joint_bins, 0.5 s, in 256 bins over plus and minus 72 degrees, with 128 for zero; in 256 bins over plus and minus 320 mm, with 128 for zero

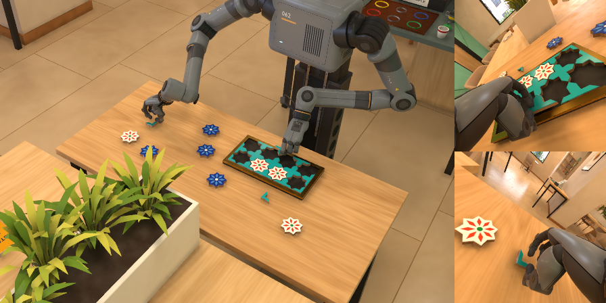R joints 4 53 -33 102 18 -99 130, 439 -442 26, 0 0 -100, -12 -99 0, 6, tips 18 31 107, 25 62 109, 6 44 75, -13 40 67. L joints -21 34 -63 127 -41 -79 80, 283 89 37, 1 1 -100, -97 -24 -1, 0, tips 17 -35 108, 25 -55 109, 6 -45 64, -13 -42 57. Torso joints 737. Base. Camera 1612 747 1364, -60 -43 -67, -60 80 3

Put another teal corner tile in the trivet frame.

128 126 126 124 126 131 129 15 128 128 128 128 128 128 128 128 128 128 128 128 127 127 129 124 128 131 132 0 128 128 128 128 128 128 128 128 128 128 128 128 128 128 128 128
